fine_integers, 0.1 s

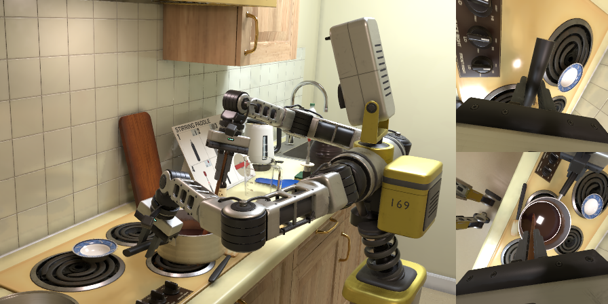R 402 164 240, 4 24 -97, 70 69 20, 9. L 465 402 93, 41 4 -91, 91 2 42, 23. Base. Camera -375 1341 673, 52 -81 -25, -83 -55 4
40249,16391,24039,-11640,-28353,-3741,857,46548,40170,9255,19744,20230,4711,2291,0,0,0

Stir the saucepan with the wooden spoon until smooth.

40246,16406,24017,-11641,-28353,-3732,0,46566,40222,9235,19663,20297,4706,1730,-7,2,-1
